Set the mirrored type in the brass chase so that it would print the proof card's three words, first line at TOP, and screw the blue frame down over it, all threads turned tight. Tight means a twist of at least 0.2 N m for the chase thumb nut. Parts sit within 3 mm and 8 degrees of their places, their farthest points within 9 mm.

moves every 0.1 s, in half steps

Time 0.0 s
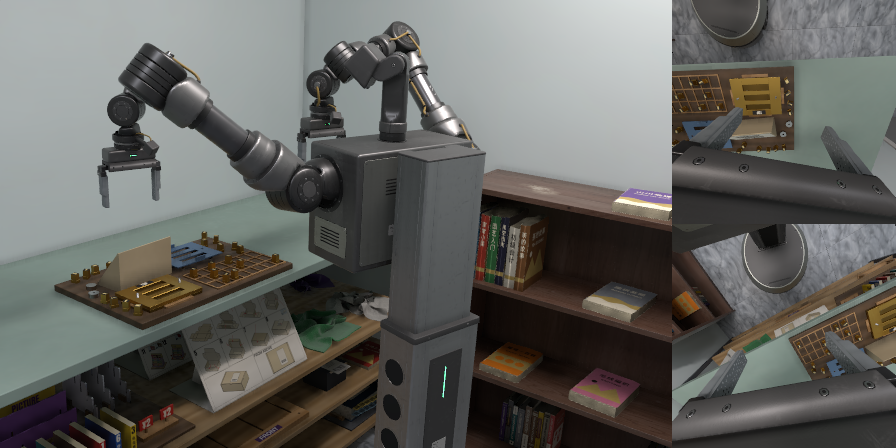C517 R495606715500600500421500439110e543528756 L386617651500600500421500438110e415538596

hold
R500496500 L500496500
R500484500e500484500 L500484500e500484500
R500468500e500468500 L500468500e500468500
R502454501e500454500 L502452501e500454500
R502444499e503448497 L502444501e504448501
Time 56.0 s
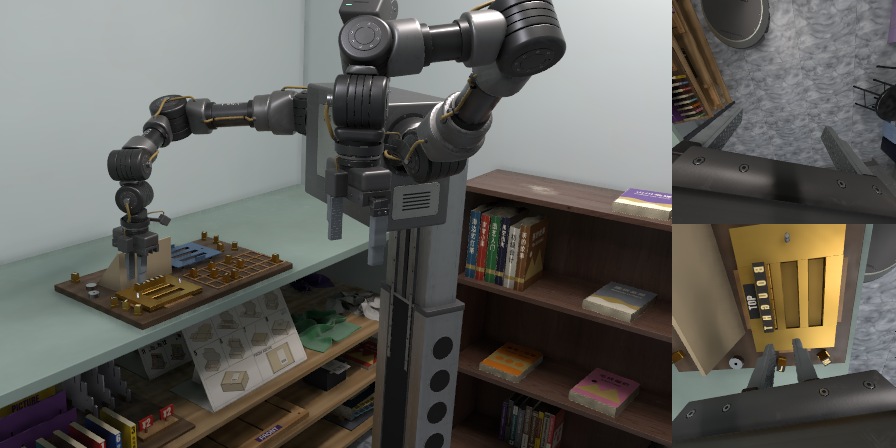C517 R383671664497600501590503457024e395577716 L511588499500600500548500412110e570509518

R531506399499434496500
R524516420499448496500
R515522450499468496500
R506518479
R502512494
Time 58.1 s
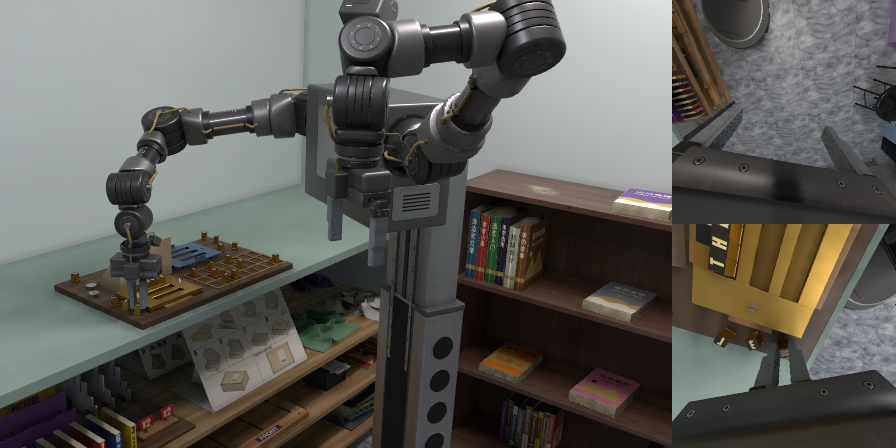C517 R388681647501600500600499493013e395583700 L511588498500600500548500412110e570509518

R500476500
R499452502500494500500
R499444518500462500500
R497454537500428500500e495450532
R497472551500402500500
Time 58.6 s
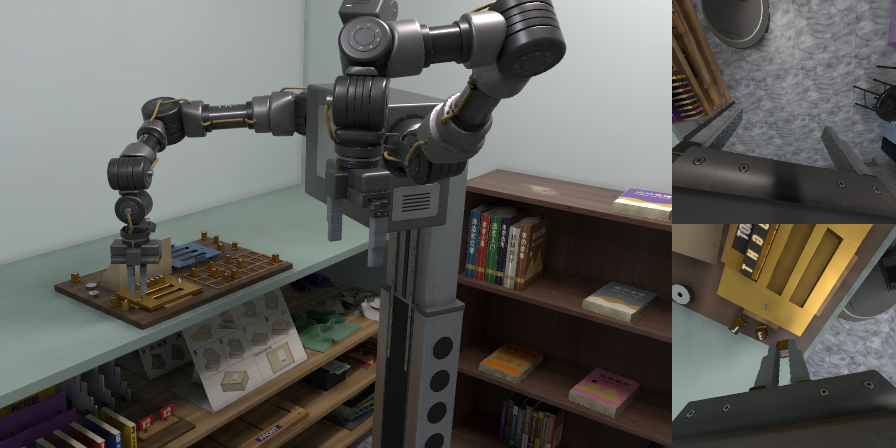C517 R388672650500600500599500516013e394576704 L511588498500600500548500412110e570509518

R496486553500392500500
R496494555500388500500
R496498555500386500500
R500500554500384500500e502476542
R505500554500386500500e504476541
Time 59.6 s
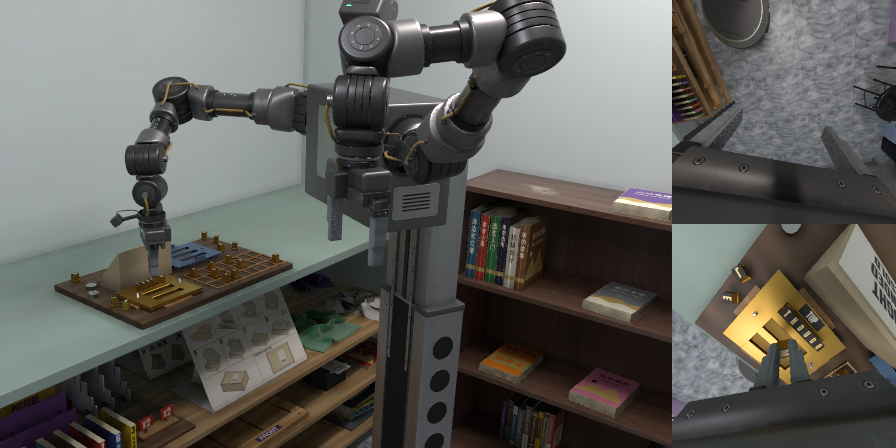C517 R392670676500600500454500589013e397567726 L511588498500600500548500412110e570509518

R538502539500408500500e511502541
R531504528500440500500e509514534
R520504518e508516523
R508502509e503506509
Re503504505
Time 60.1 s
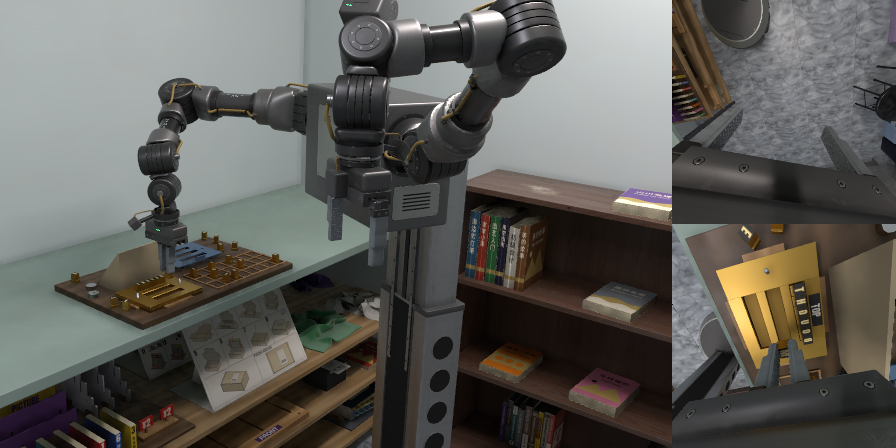C517 R398671682500600500420500560013e399569733 L511588499500600500548500412110e570509518

R500500500
hold
hold
R500512500
R501526502
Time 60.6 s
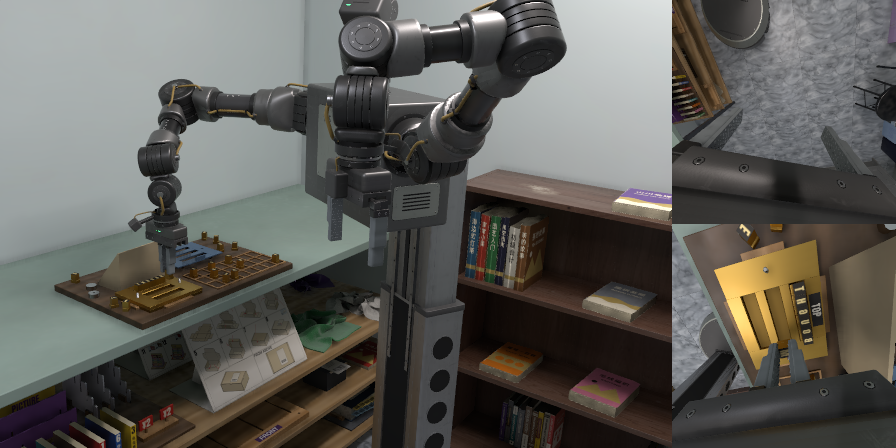C517 R398673682500600500420500561013e399569733 L511588498500600500548500412110e570509518

R501532502
R502530501
R502522501
R503518503
R503510505
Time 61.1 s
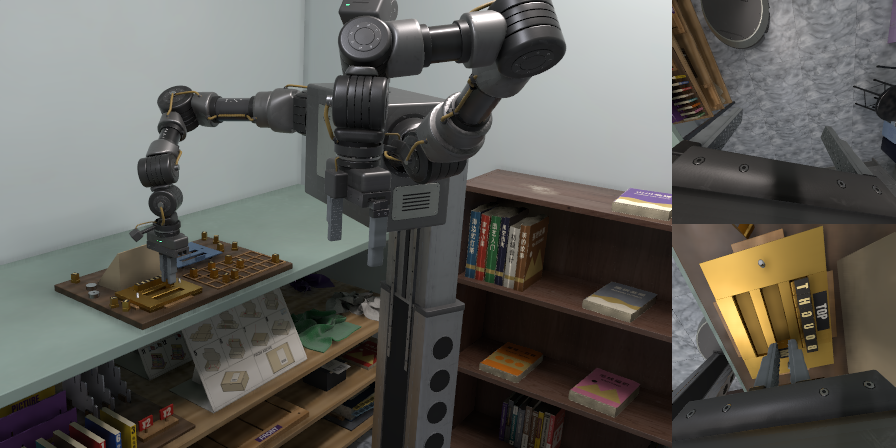C517 R399679682500600500420500560013e399574732 L511588498500600500548500412110e570509518

R503508505
hold
hold
R502502501500500500511
hold
hold
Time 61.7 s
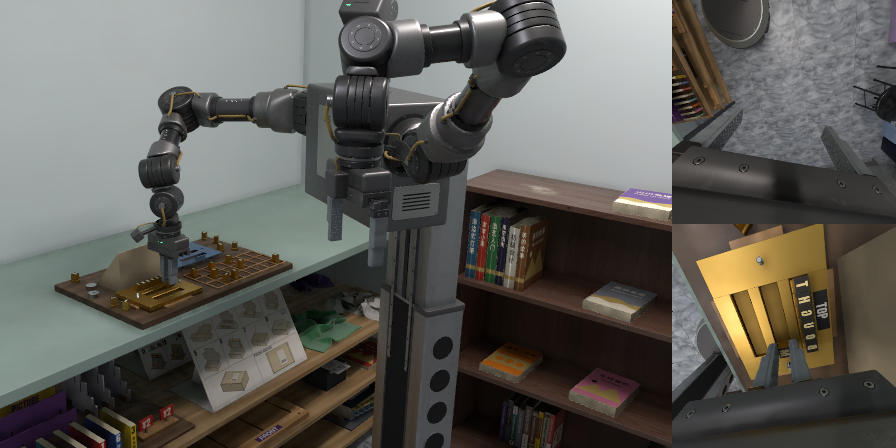C517 R399679683500600500420500560023e399574733 L511588498500600500548500412110e570509518

hold
R500496500
R499472498
R493450489500506500500
R473452452500538500500
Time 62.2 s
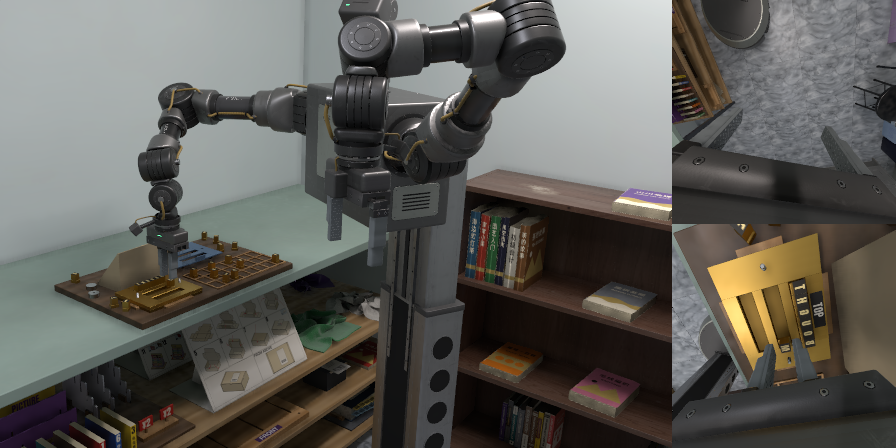C517 R398673682500600500422500563024e399572733 L511588499500600500548500412110e570509518

R449468414501574498500
R431486383501602498500e474498386
R428498378500608500500
R439510396502592501500
R455518422500570500500
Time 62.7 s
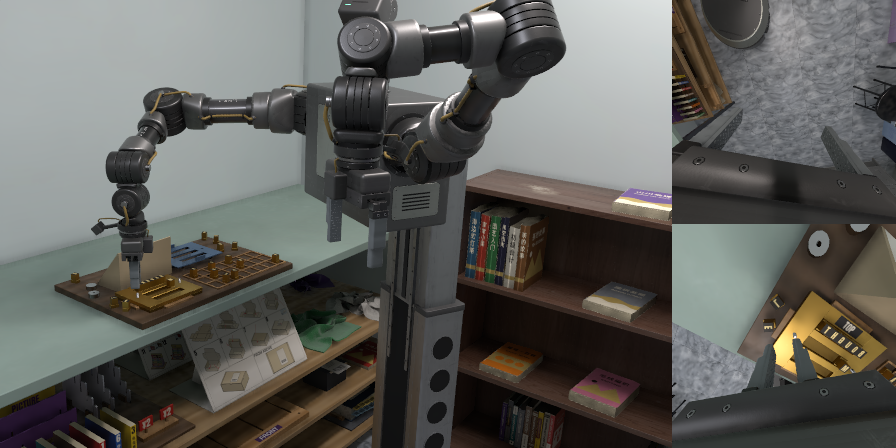C517 R384671658501600500483500598024e394572710 L511588498500600500548500412110e570509518

R474520455499540502500
R489518482499516502500
R497510497
hold
hold
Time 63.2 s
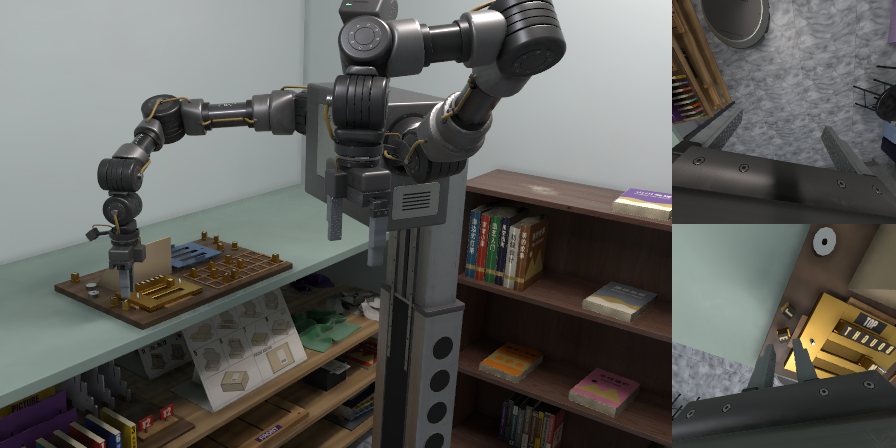C517 R381675652500600500501500600024e394576703 L511588499500600500548500412110e570509518

hold
hold
R499514502
R499528502
R499534502
R500528500
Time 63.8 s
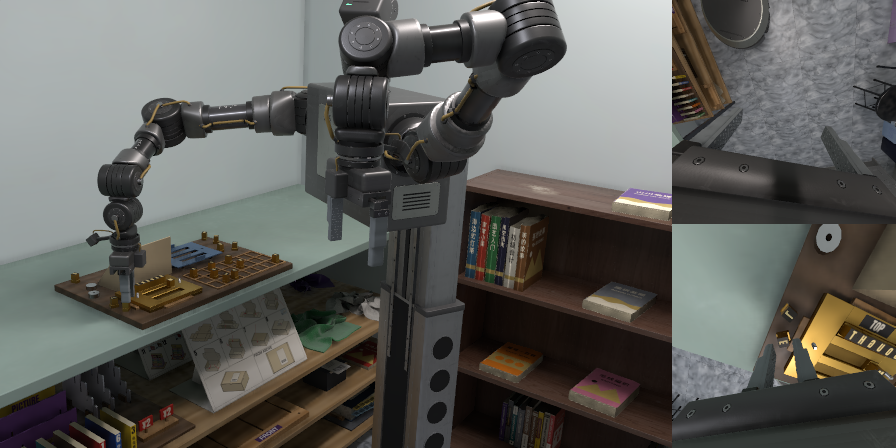C517 R381679652500600500500500600024e395578702 L511588499500600500548500412110e570509518

R500518500
R502508501500498500475
R500502500
hold
R500500500
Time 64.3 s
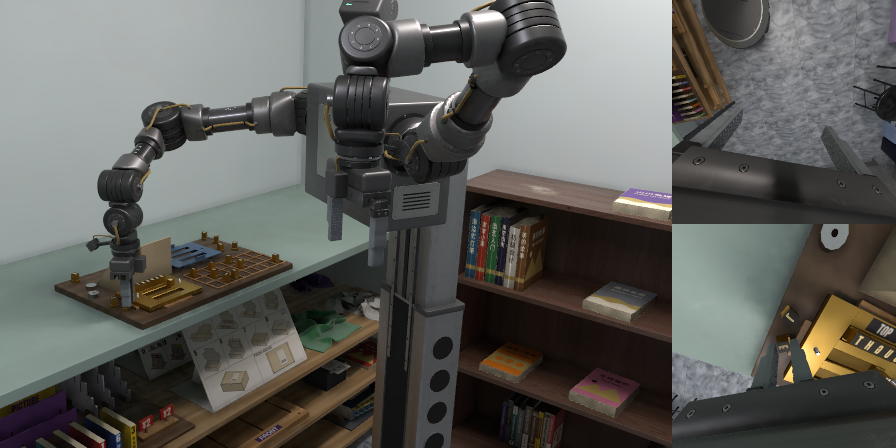C517 R381681652500600500500500600014e395580702 L511588499500600500548500412110e570509518

hold
hold
R500496500
R500474500
R501452502500508500500
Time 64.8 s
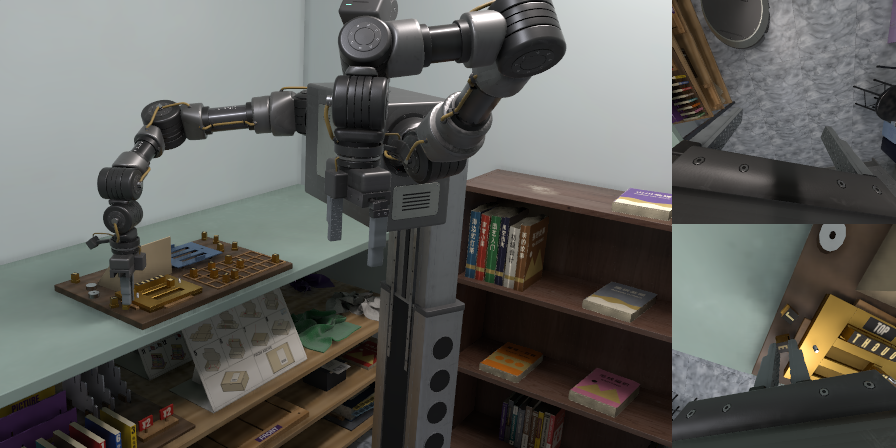C517 R381678652500600500500500600013e395579702 L511588498500600500548500412110e570509518

R508446515500538500500
R518456530500572500500
R523472540500598500500e502494555
R524486545500610500500e503502551
R524494545500616500500e505508547
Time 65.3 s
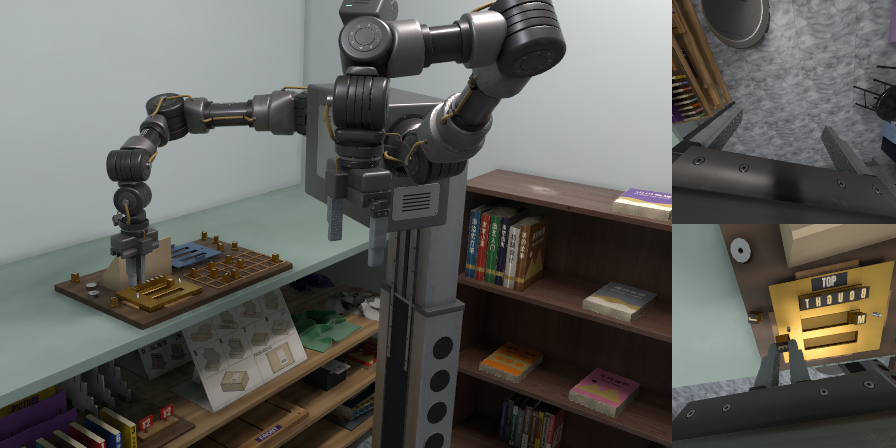C517 R385671660500600500564500577013e395576713 L511588499500600500548500412110e570509518

R526496545501616498500
R527498544501616498500e507502546
R526498545500614500500e508494544
R525500543500614500500e510500545
R526502545500614500500e511508545
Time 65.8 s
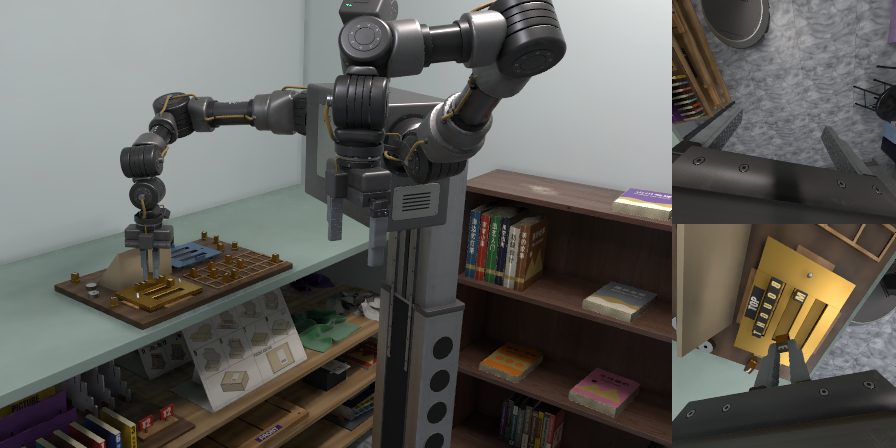C517 R391670669500600500600500501013e397577724 L511588498500600500548500412110e570509518

R526502545501610498500e513508548
R525504543500596500500
R519504533500562500500
R512504522
R507502511
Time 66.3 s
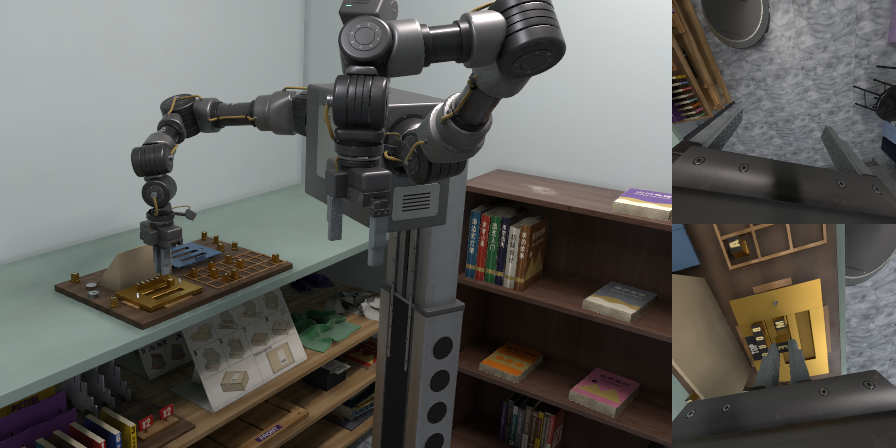C517 R396671679500600500580500440013e399579734 L511588499500600500548500412110e570509518

hold
hold
hold
hold
R500514500500502500500
R500526500500504500500
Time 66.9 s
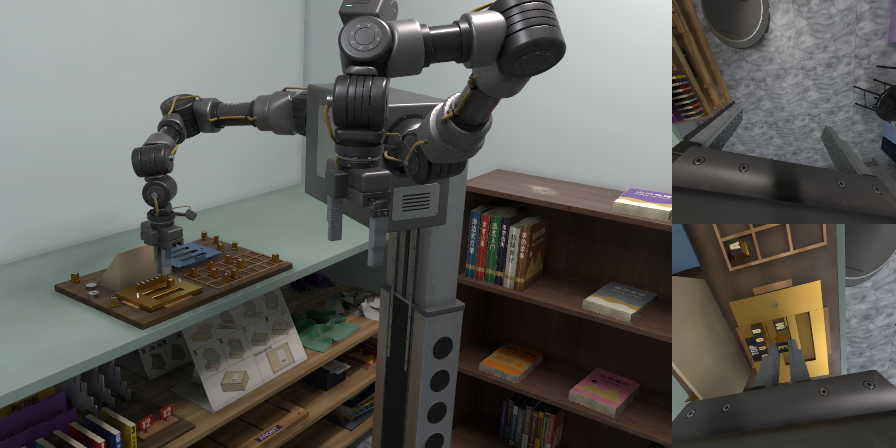C517 R396672679500600500580500440013e400579734 L511588499500600500548500412110e570509518

R500532500
R500528500
R501524502
R503518503
R505512504
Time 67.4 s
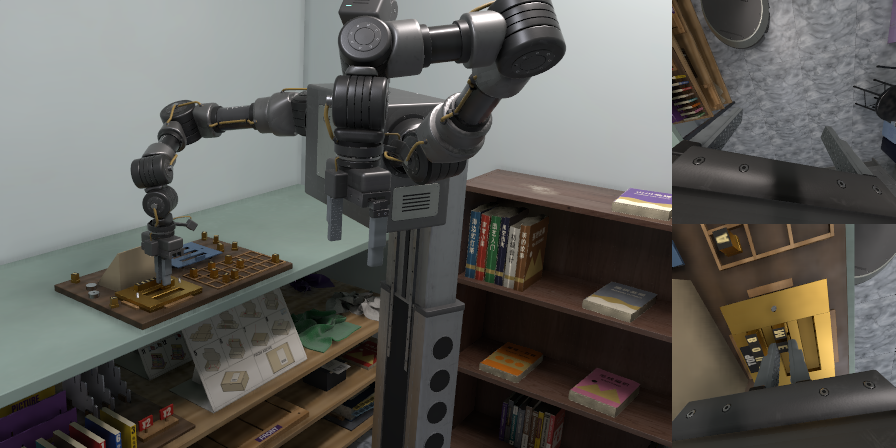C517 R396679679500600500579500439013e400583733 L511588498500600500548500412110e570509518

R503508503
hold
R501502502
hold
hold
R500500500500500500500
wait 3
R500500500500500500511
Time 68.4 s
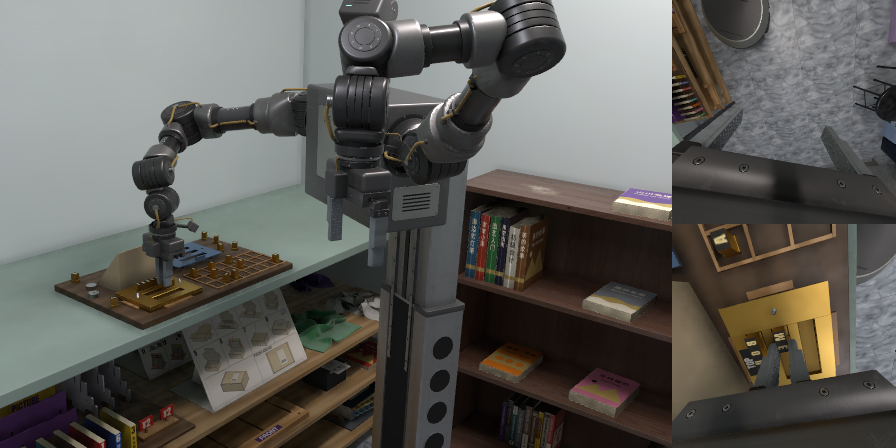C517 R397679680500600500579500439013e400584734 L511588499500600500548500412110e570509518

hold
hold
hold
R500490500
R499468502
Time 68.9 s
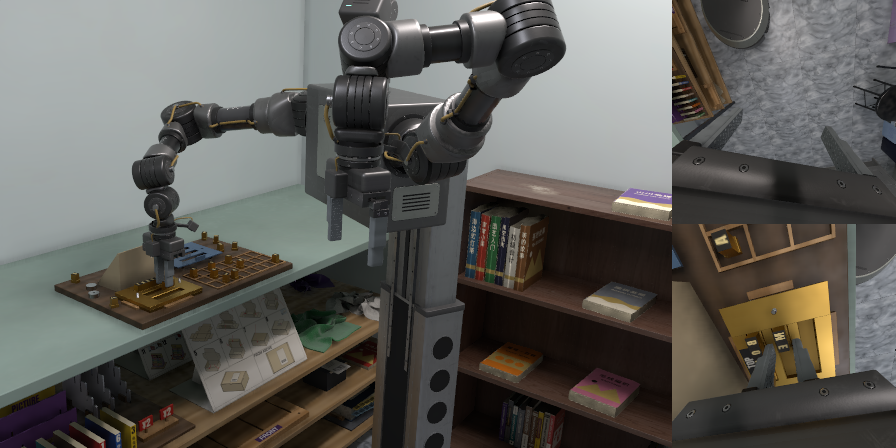C517 R397679680500600500579500439024e400583734 L511588499500600500548500412110e570509518

R496436507501498498500
R487406521501492498500e502422528
R473394542500486500500e509400540 Le500498500
R454406570500482500500e523412563
R439434592500482500500e534438569
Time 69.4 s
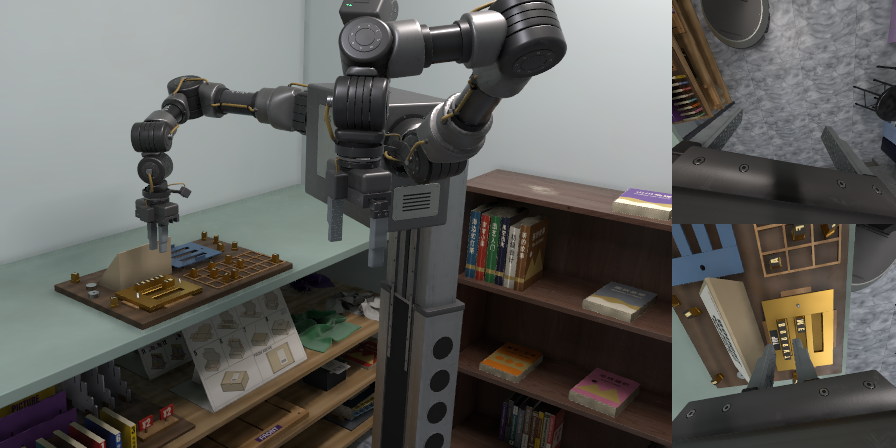C517 R390657689500600500585500447024e402567742 L511588498500600500548500412110e570509518

R428462608501482498500e536462567
R422486612500482500500e535484563
R421506616500482500500e531502551
R425528611502482501500
R430554600502482501500
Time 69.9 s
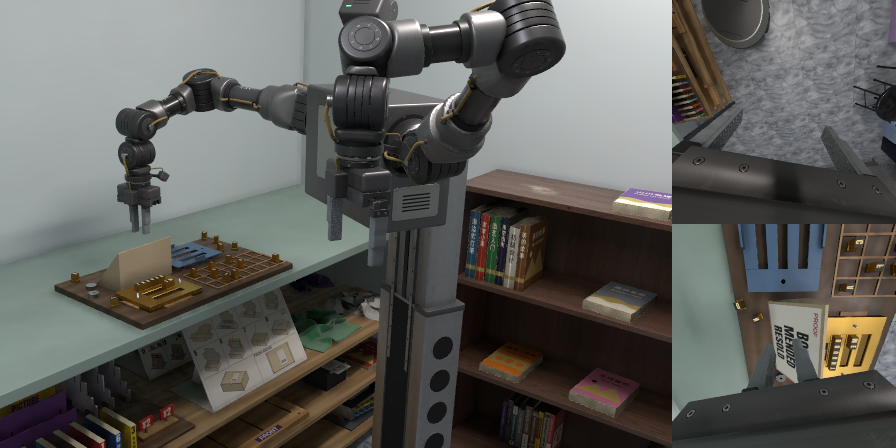C517 R372657716501600499592499460024e410563756 L511588499500600500548500412110e570509518

R443576585502482501500
R460588557501486502500
R478584531501490502500
R493560510
R499532502
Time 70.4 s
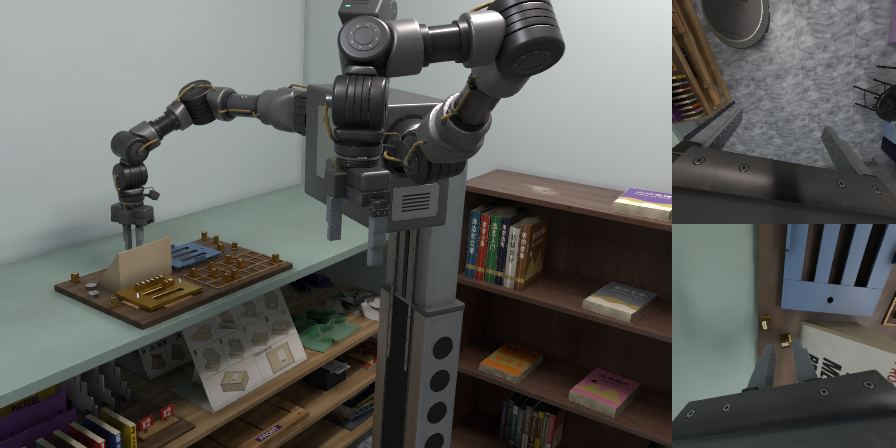C517 R365674726500600500595500469024e409571754 L511588499500600500548500412110e570509518

hold
R501502498
hold
hold
R498514499
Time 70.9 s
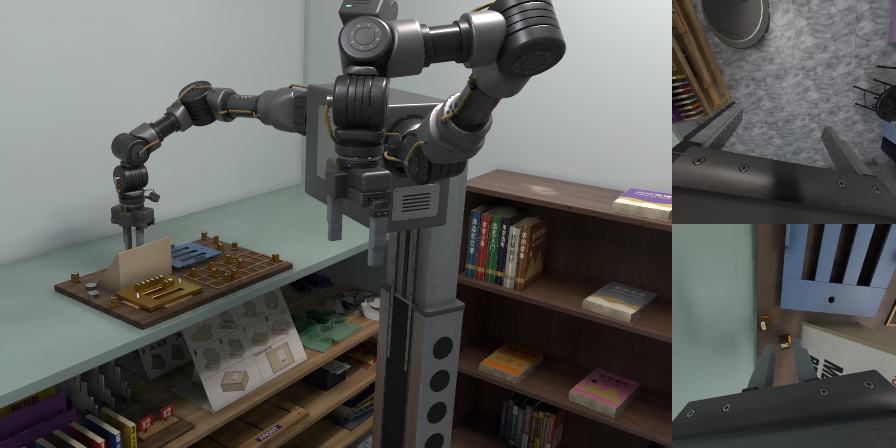C517 R365675726500600500595500469024e408572754 L511588499500600500548500412110e570509518

R499526498
R501532498500498500500
R501528498
R500518500
R500508500500500500475
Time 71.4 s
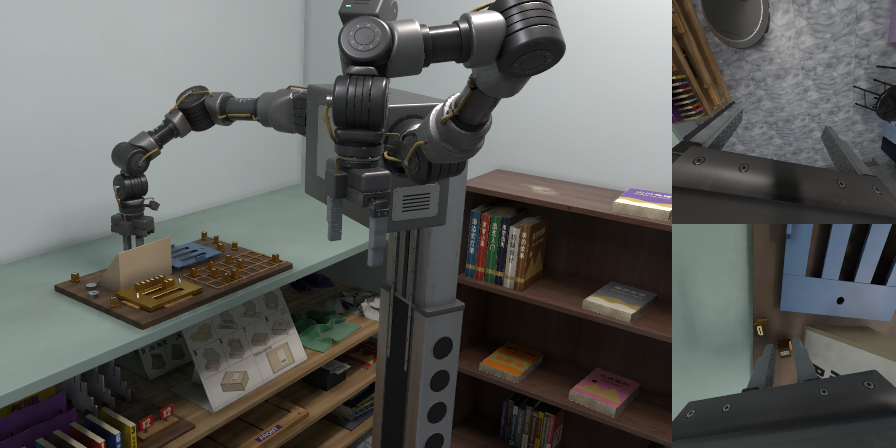C517 R365681726500600500595500469024e407576752 L511588499500600500548500412110e570509518

R502502501
hold
hold
R500496500
R500476500
R504452501500498500500
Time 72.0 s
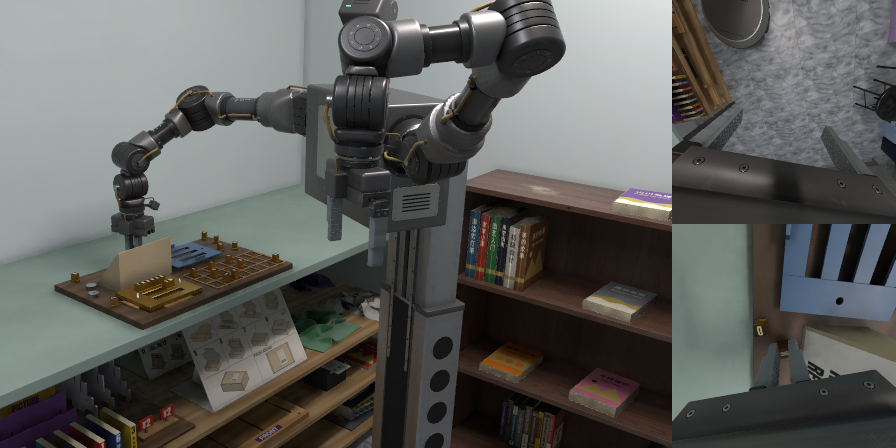C517 R365680726500600500595500469013e408575752 L511588499500600500548500412110e570509518

R526434512500488500500
R555430525500470500500
R587450539500440500500
R608476545501412498500
R622496533501396498500
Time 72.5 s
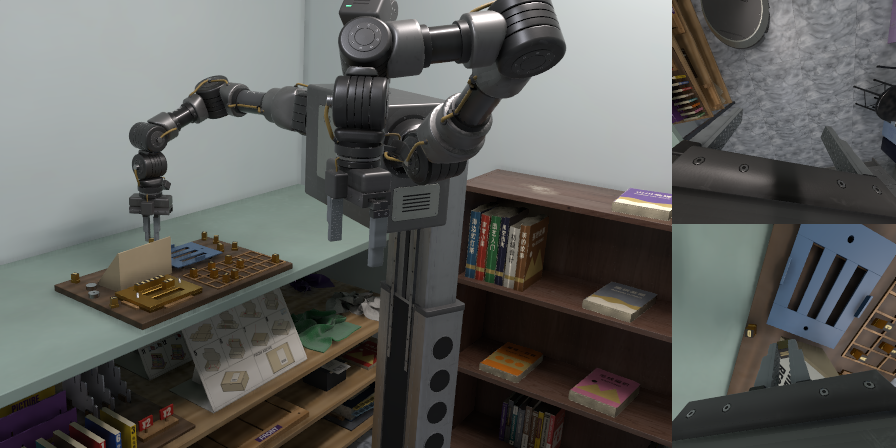C517 R379667732500600500600500506013e419569768 L511588498500600500548500412110e570509518

R622500510499392498500
R621500478499390498500e544504542
R615500451501390498500e517502513
R596498423500390500500
R573500403500390500500
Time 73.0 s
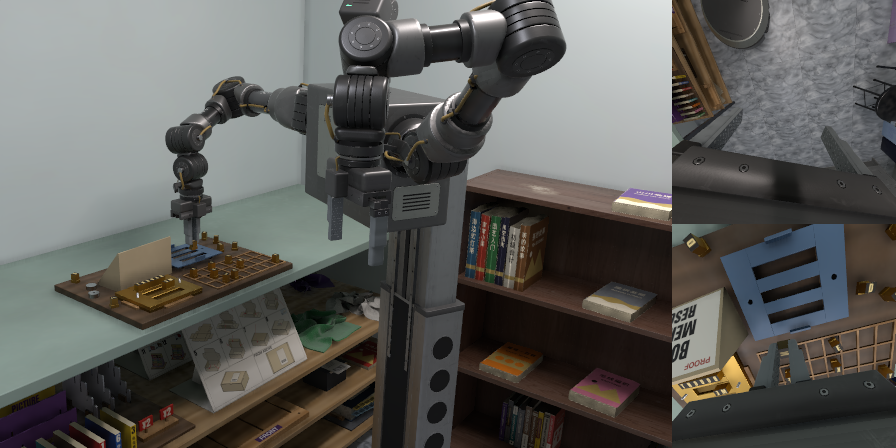C517 R408667726500600500556500583013e427570776 L511588499500600500548500412110e570509518

R529500390499390498500
R490500380499390498500
R457500378500390500500
R445500383500392500500e419488380
R441500384500392500500
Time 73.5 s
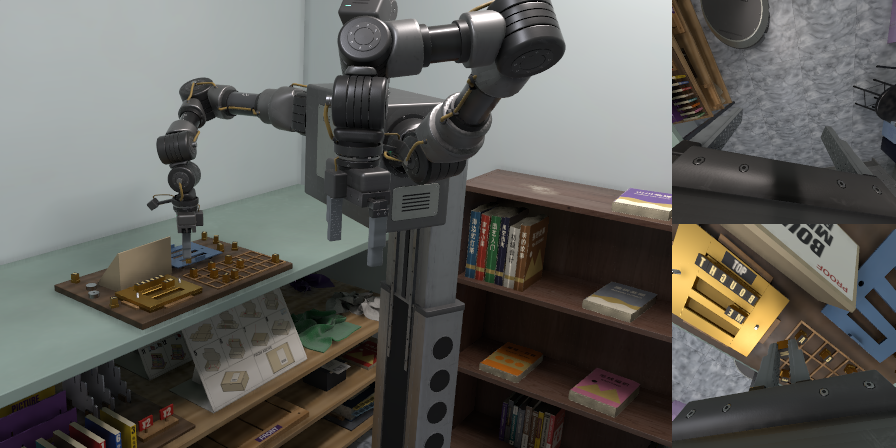C517 R405668698500600500467500594013e407569751 L511588498500600500548500412110e570509518

R442500388498396499500
R449504399498422499500
R456510416499450502500
R473518450499476502500
R487520479
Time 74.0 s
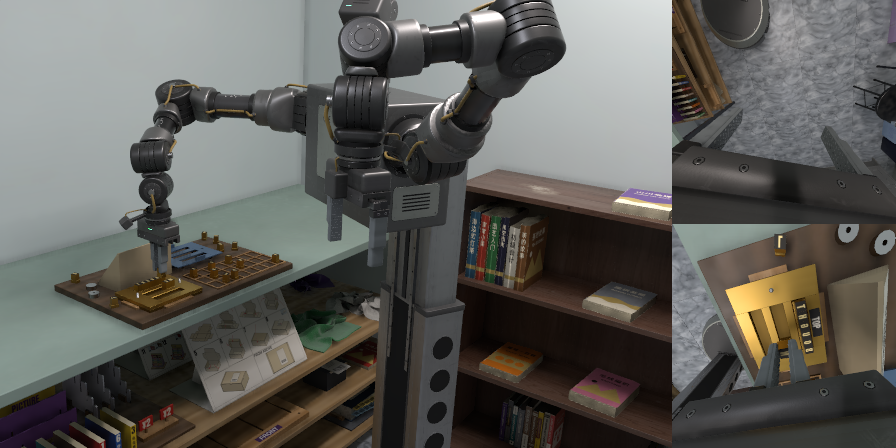C517 R394669676500600501420500560013e397569728 L511588498500600500548500412110e570509518

R498514499
R501506502
hold
hold
hold
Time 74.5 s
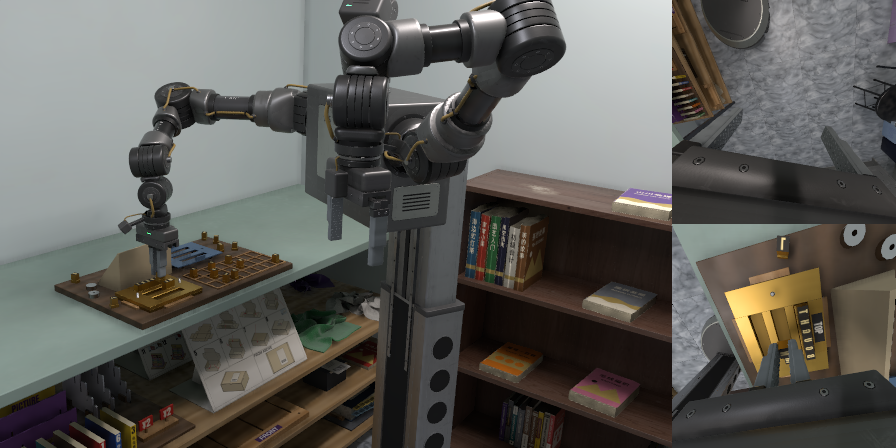C517 R394671676500600500420500560013e397571728 L511588499500600500548500412110e570509518

R500512500
R501524502
R501532502
R501530502
R501524502
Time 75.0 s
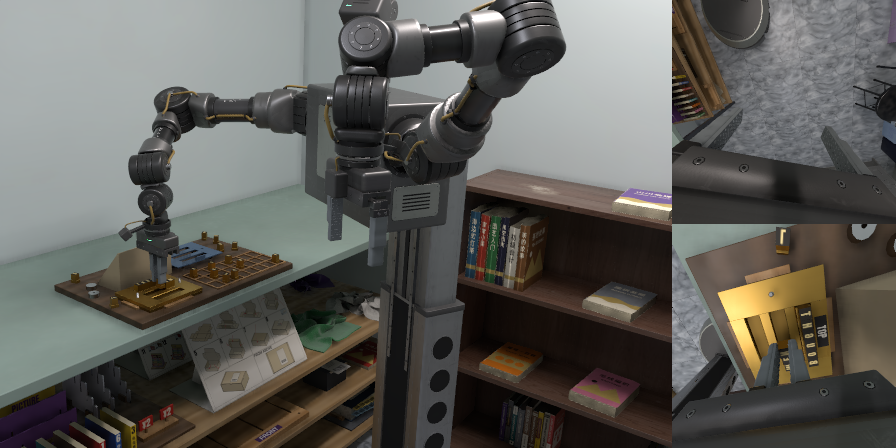C517 R394677676500600500420500560013e397574727 L511588499500600500548500412110e570509518

R503518503
R505510504e500502500
R503506503e500500500
R501502502e500498500
Re500500500
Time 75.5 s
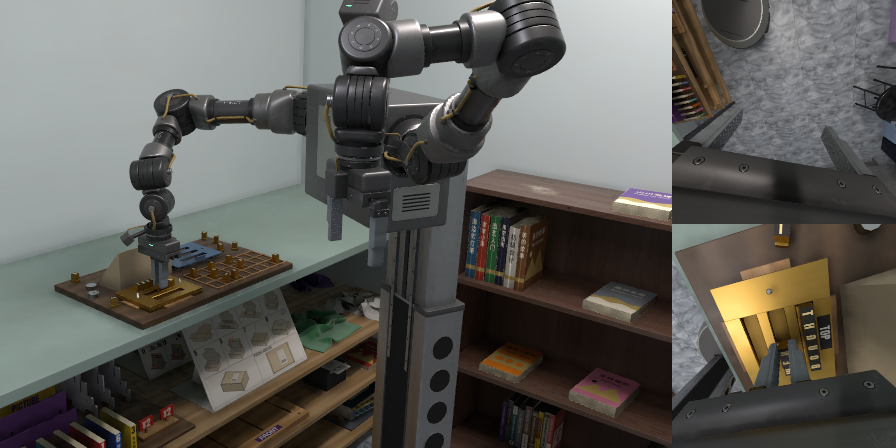C517 R395679677500600500420500560013e397575727 L511588499500600500548500412110e570509518

hold
hold
R501502502500498500511
hold
hold
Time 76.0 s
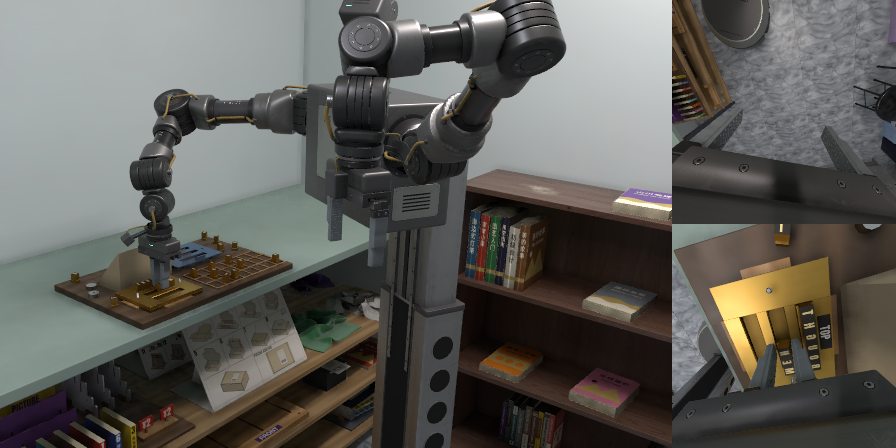C517 R395680677500600500420500560022e397575727 L511588498500600500548500412110e570509518

hold
R499486498
R499464498
R476452489
R437458473498496501500
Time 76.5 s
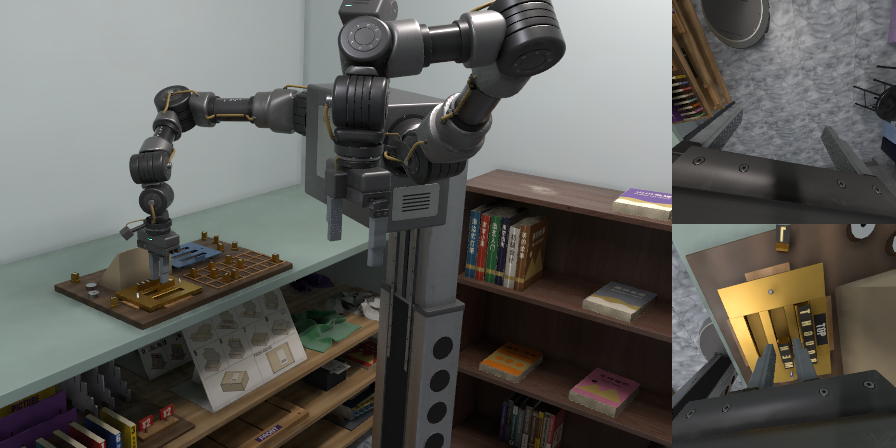C517 R393674676500600500419500559024e397572728 L511588498500600500548500412110e570509518

R400474457497490503500
R380488449495486503500e489490440
R374496460495486503500e490492436
R371500484494484505500
R375500519494484505500
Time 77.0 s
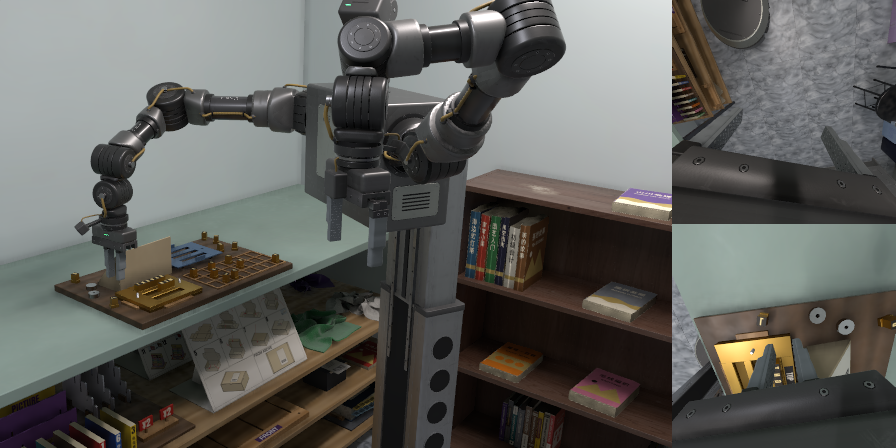C517 R369671667499600496415501552024e395570715 L511588498500600500548500412110e570509518

R385500555493484504500
R396500581493486504500
R403502594492486506500
R413506589494486505500
R427514576497490503500
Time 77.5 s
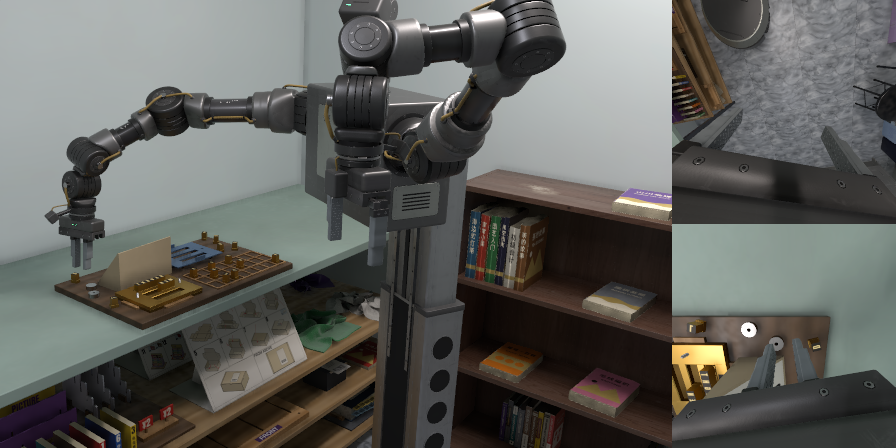C517 R341671685496599490408501539024e395573714 L511588499500600500548500412110e570509518

R449520551499494502500
R471520527499498502500
R488514511499498502500
hold
hold
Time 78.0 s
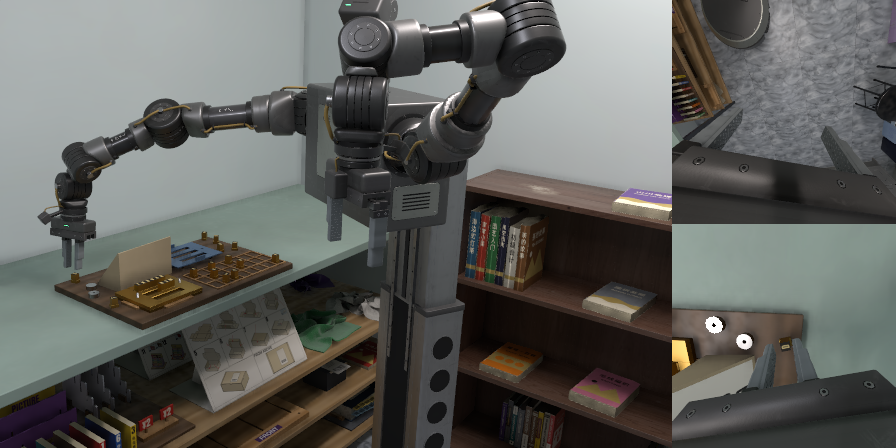C517 R334675692496599488407500536024e395580709 L511588498500600500548500412110e570509518

hold
hold
R500514500
R500528500
R499534502
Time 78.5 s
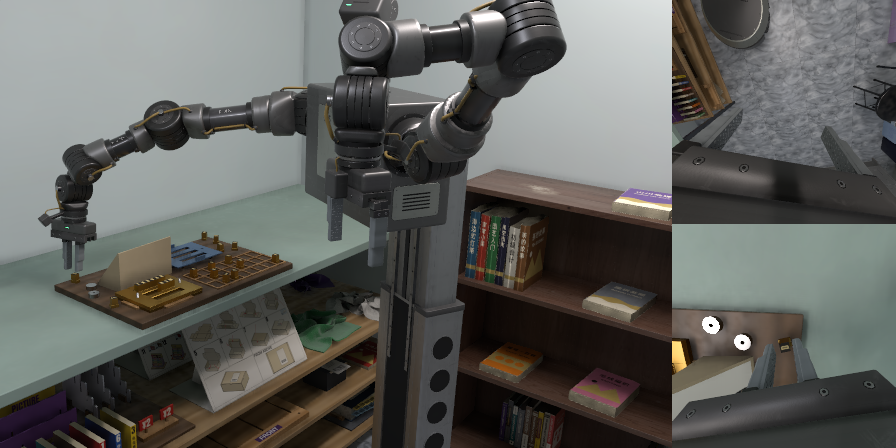C517 R334677692496599489407500536024e395582708 L511588498500600500548500412110e570509518

R500528500
R500518500
R500508500500500500475
R500502500
hold
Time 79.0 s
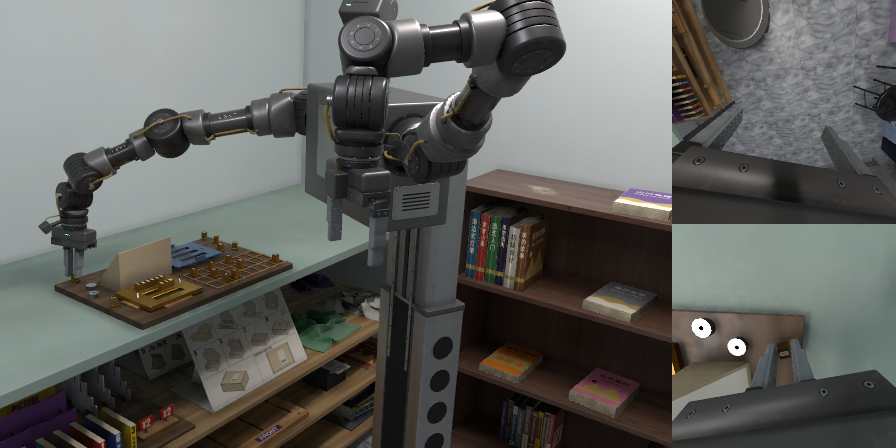C517 R333681692496599488407500536014e396585706 L511588498500600500548500412110e570509518

hold
R500496500
R502474501
R507450496500502500500e495458532
R540442472500506500500e499446566
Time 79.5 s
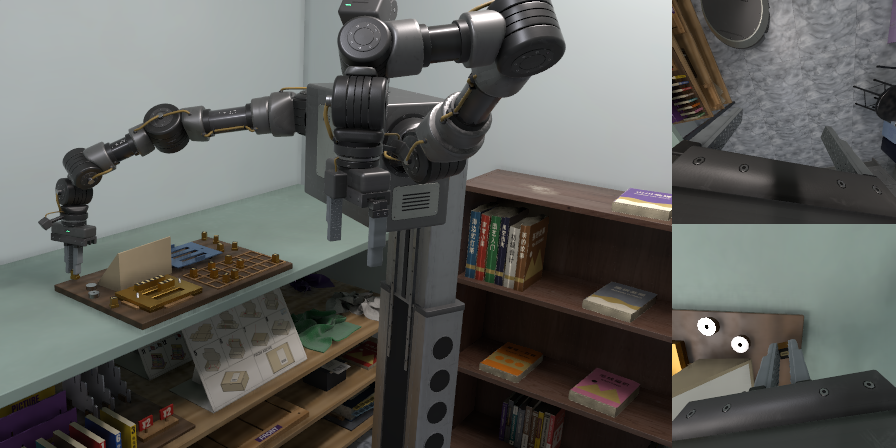C517 R334677692496599489407500537013e395581709 L511588498500600500548500412110e570509518

R577450444500510500500
R603466422500514500500
R613484415500516500500
R617498416499518498500
R622502422499518498500
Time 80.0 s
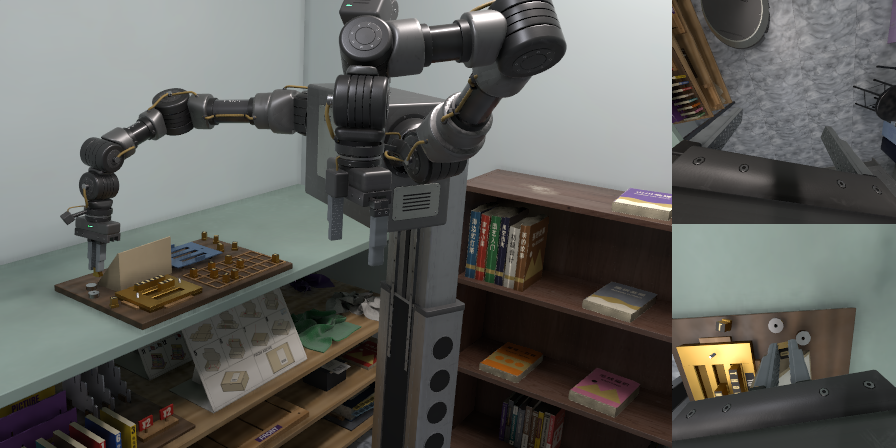C517 R357670675494599489412499547013e397574724 L511588499500600500548500412110e570509518

R629502447499518498500
R633500475500518500500
R624502510501516498500
R608504528499512498500
R572506530499508498500
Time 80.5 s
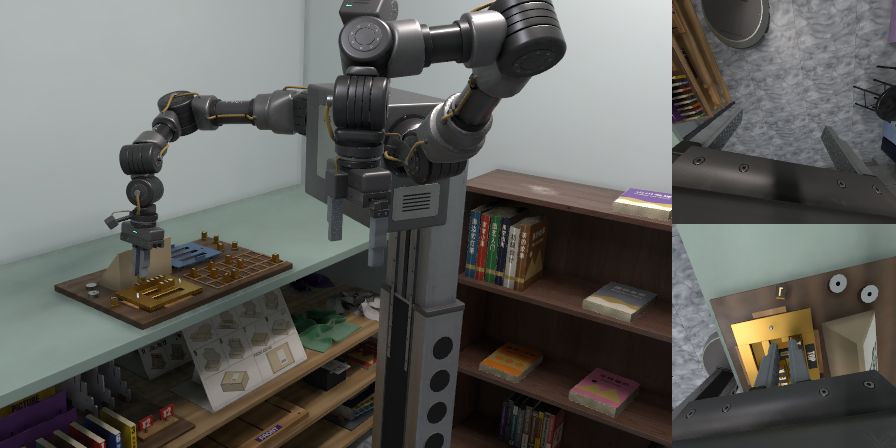C517 R384670669492599490419499558013e399576732 L511588498500600500548500412110e570509518

R542508519
R517506507e501494504
Re499494498
hold
hold
